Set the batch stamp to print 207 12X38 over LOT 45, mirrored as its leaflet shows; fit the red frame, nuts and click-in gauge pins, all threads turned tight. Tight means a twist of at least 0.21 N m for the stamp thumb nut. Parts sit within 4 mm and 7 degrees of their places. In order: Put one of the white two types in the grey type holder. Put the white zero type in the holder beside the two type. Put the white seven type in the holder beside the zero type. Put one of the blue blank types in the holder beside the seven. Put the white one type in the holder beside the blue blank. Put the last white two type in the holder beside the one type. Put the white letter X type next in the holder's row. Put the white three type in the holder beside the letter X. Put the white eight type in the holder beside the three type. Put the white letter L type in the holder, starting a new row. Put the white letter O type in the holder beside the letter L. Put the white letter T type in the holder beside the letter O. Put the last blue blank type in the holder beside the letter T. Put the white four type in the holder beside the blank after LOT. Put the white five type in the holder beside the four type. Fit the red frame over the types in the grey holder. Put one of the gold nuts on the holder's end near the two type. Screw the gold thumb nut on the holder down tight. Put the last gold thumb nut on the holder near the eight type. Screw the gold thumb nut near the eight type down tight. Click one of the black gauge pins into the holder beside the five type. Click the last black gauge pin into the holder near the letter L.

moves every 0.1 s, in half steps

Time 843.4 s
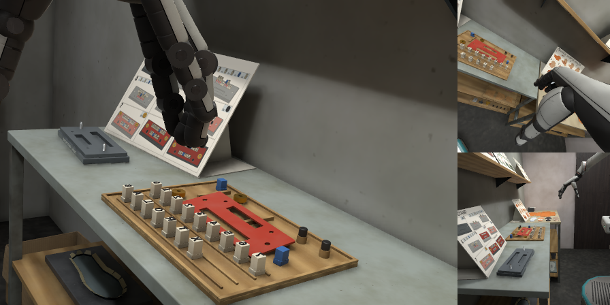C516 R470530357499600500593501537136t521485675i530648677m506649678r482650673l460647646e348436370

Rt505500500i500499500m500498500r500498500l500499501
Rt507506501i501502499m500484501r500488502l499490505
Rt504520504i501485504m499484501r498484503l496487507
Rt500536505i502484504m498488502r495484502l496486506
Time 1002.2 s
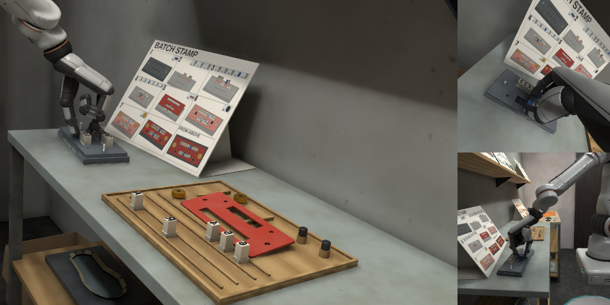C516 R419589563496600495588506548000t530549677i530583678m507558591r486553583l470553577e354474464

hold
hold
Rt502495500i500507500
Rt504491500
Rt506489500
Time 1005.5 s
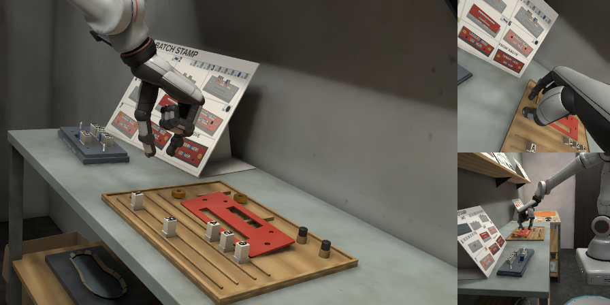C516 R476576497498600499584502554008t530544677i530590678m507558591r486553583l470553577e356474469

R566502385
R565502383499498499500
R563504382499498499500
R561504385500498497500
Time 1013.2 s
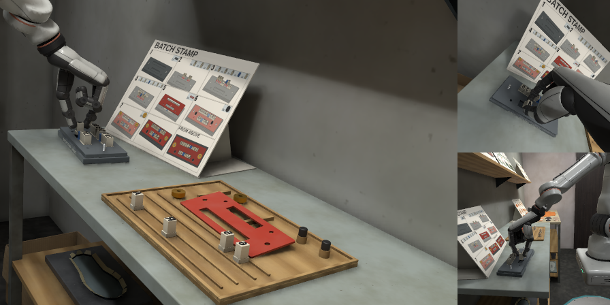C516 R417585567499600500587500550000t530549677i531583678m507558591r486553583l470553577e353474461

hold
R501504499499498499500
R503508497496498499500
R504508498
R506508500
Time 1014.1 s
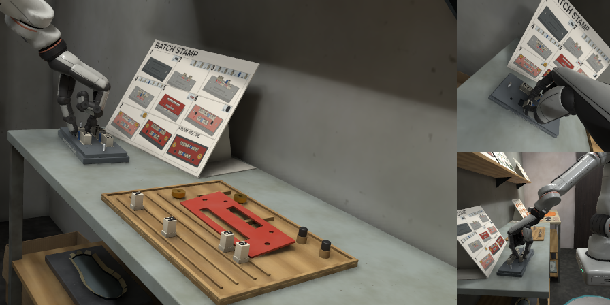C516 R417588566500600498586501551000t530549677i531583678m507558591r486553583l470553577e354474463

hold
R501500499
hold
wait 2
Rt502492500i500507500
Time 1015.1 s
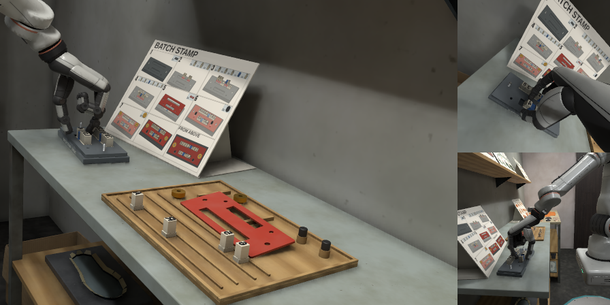C516 R417589566500600498586501551016t533536676i531589678m507558591r486553583l470553577e354474463

Rt497507501i500502501
Rt498505500i499501501
Ri499499501
Rt500501500i500498501
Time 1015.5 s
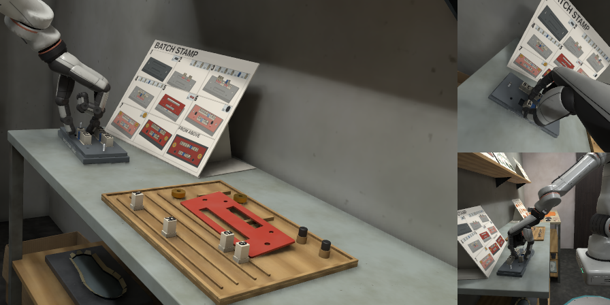C516 R417589566500600499586501551010t531543677i530590678m507558591r486553583l470553577e354474463

Ri501497500
Ri501499499
Ri500501499
R501494499t499501500i499503500
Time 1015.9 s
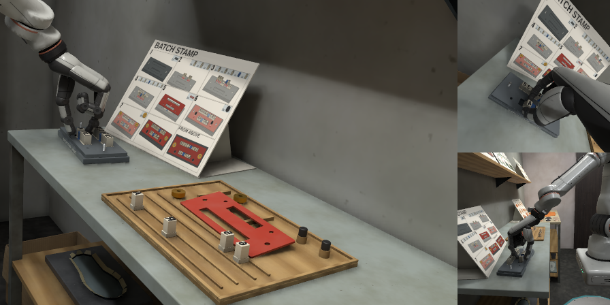C516 R418589566500600498586501551008t531543677i531587678m507558591r486553583l470553577e354474463

R500474497
R505452491
R534450466500498500500
R566462436
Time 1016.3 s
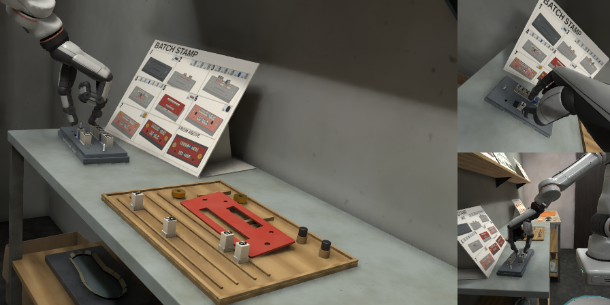C516 R421581563500600499586500551008t530544677i530589678m507558591r486553583l470553577e351475458

R586476416500498500500
R593486409
R594492404t499500500
R596492403499498499500
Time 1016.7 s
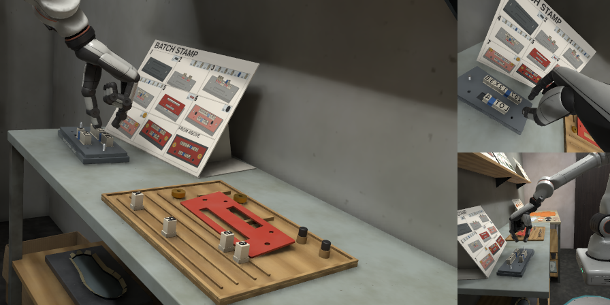C516 R440577545499600499585501552008t529544677i530589678m507558591r486553583l470553577e344475457

R593494400
R587496398
R584498392498500496500
R579498391498498496500
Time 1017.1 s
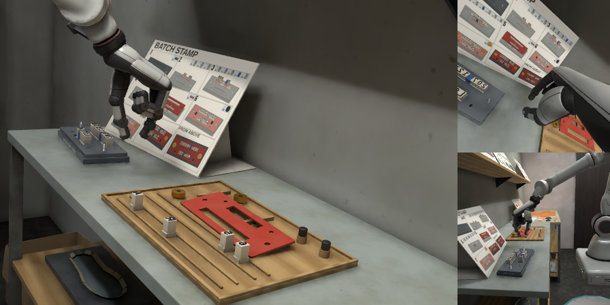C516 R457576526499600500585501553008t529544677i530589678m507558591r486553583l470553577e345475464

R574502389
R572502384
R568504386497498500500
R566504385
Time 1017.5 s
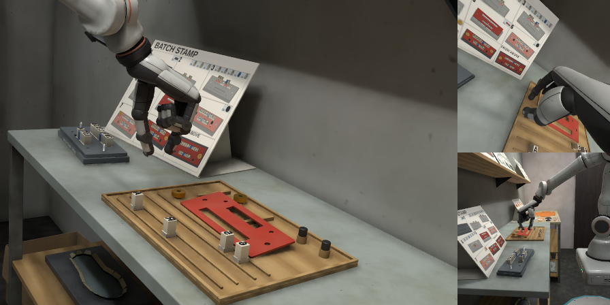C516 R473576501500600500584500554008t529544677i530589678m507558591r486553583l470553577e354474469

R566504385
R566504385497498497500
R564504388
R565502386
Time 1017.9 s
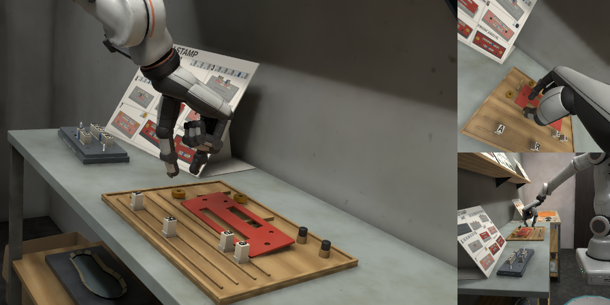C516 R489577473500600500583500556008t529544677i530589678m507558591r486553583l470553577e370475467

R566502385499500499500
R565504386500498500500
R561508393
R554514404
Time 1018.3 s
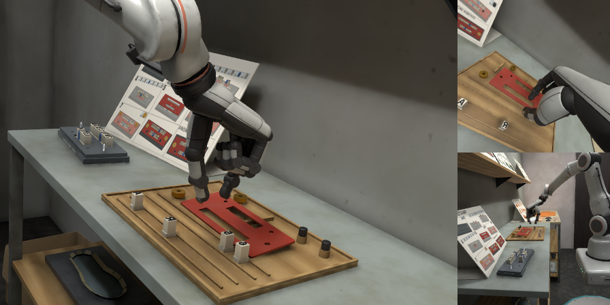C516 R503578449499600501582500557008t529544677i530589678m507558591r486553583l470553577e388480458

R536526436497500497500
R514536472
R501524496
R499508501
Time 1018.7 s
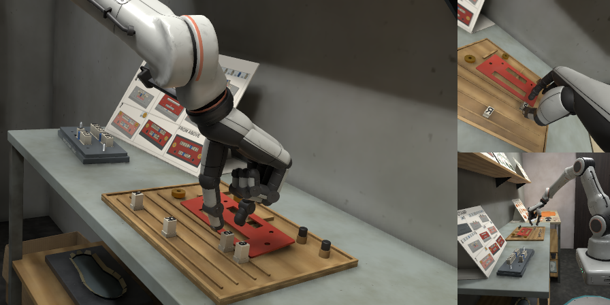C516 R509585440500600501582500558008t529544677i530589678m507558591r486553583l470553577e395484453

hold
hold
hold
hold
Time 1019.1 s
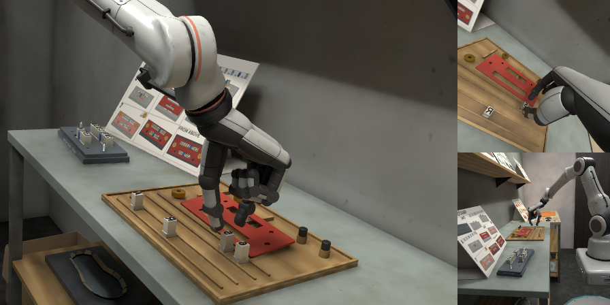C516 R509584440500600500582500557008t529544677i530589678m507558591r486553583l470553577e395484453

R496496504
hold
hold
hold
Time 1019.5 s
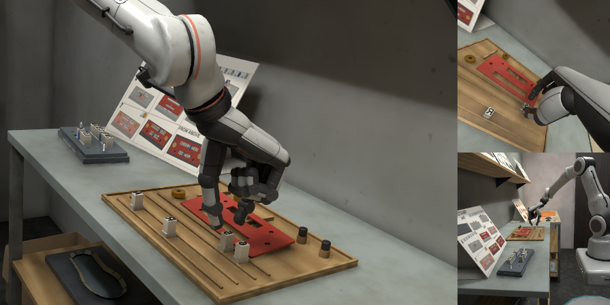C516 R508584440501600500582500557008t529544677i530589678m507558591r486553583l470553577e394483454

R499512499
R499526499
R499532499500500503500
R500526500
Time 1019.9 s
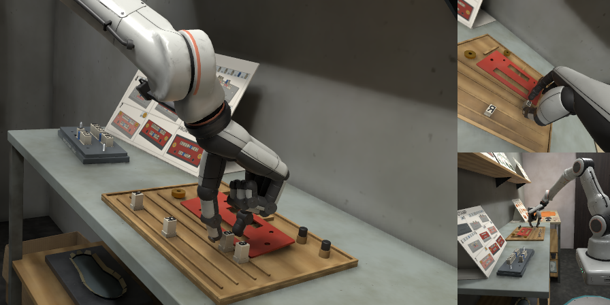C516 R508589440500600500582500557008t529544677i530589678m507558591r486553583l470553577e396484453

R500514500
hold
hold
Rt500505500i500493500
hold
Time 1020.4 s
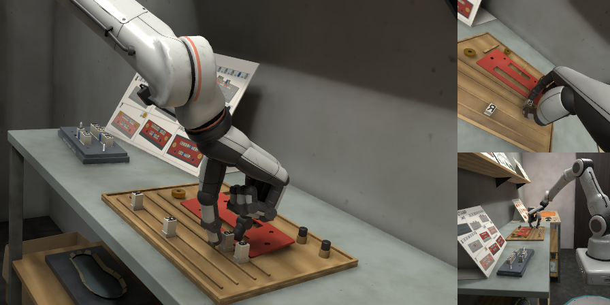C516 R509591440499600500582501557006t529545677i530588679m507558591r486553583l470553577e397485453

hold
hold
Rt500502500i500497499
Rt500504500i500496498
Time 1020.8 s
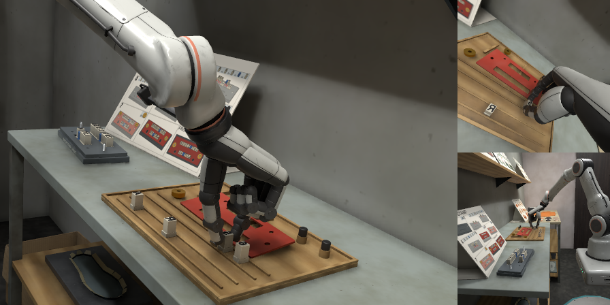C516 R509591440499600500582501557001t529548677i530584679m507558591r486553583l470553577e397485453

Rt500505499i500495498
Ri500495498
Rt500506498
Rt502506497
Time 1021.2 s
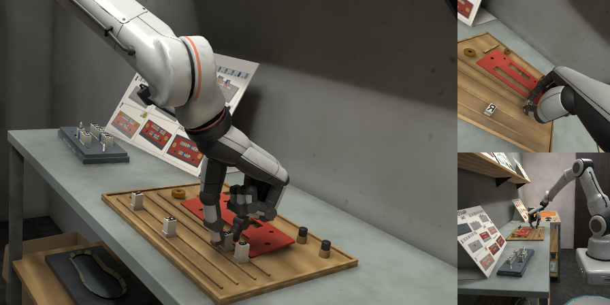C516 R509591440499600500582501557000t529549677i530583678m507558591r486553583l470553577e397485453

hold
hold
R497472500
R495446506
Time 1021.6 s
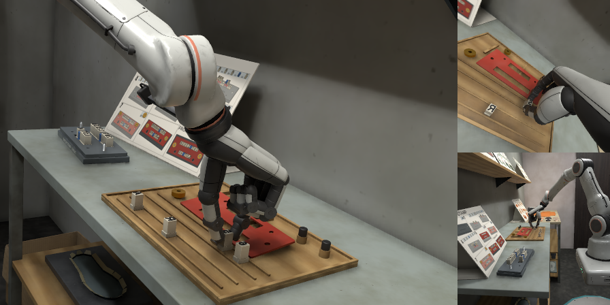C516 R509591440499600500582501557000t530549676i530583678m507558591r486553583l470553577e396485453

R482426529
R466430561
R451452590500502500500
R439478609
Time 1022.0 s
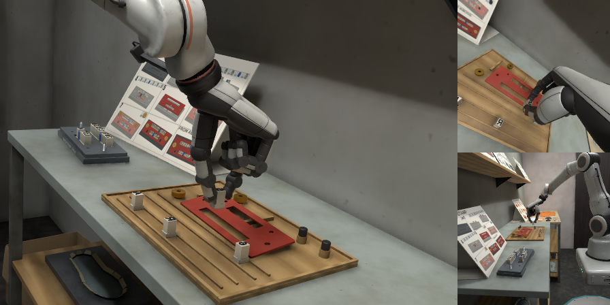C516 R502576452500600500582500557000t530549676i530583678m507558591r486553583l470553577e385479460

R435492617501502501500
R435494617501502501500
R435494617
R434494615501500501500
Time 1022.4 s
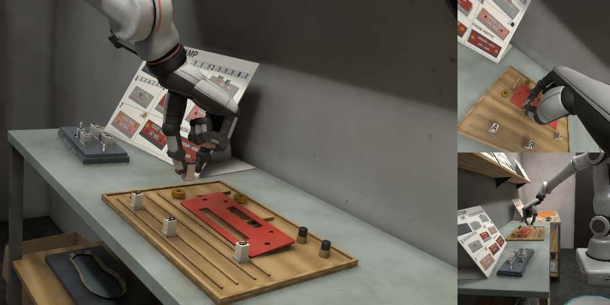C516 R488575477500600499583500555000t530549676i530583678m507558591r486553583l470553577e367474468

R431494615501502501500
R429494614
R426496611501502501500
R425498610
